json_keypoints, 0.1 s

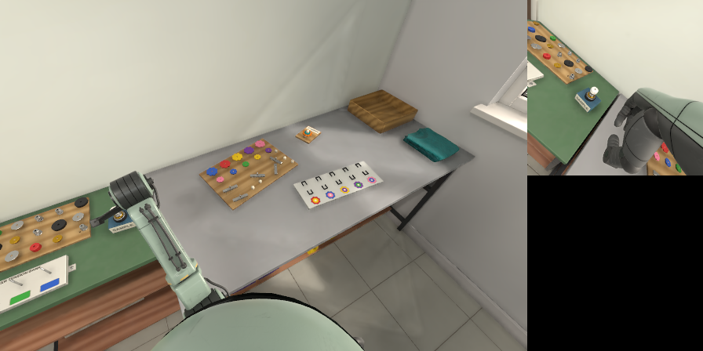R 544 349 187, 0 0 -100, 85 53 0, 9, tips 22 35 129, 24 74 131, 8 52 90, -13 48 80. Base. Head -4 48. Camera 109 -5 829, 67 -4 -74, -6 -100 0
{"arm": {"points": [544.8, 349.0, 307.3, 531.9, 341.1, 187.4, 556.6, 356.4, 187.2], "thumb": [22.4, 35.1, 129.1], "index": [23.7, 74.1, 130.8], "middle": [7.9, 52.4, 89.6], "ring": [-13.5, 48.1, 79.6]}, "base": [0.0, 0.0, 0.000], "head": [-0.063, 0.840]}

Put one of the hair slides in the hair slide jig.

{"arm": {"points": [544.5, 348.7, 307.3, 532.9, 341.8, 187.4, 554.9, 355.3, 187.3], "thumb": [22.4, 35.1, 128.0], "index": [23.7, 74.1, 129.7], "middle": [7.9, 52.4, 90.6], "ring": [-13.5, 49.1, 79.6]}}
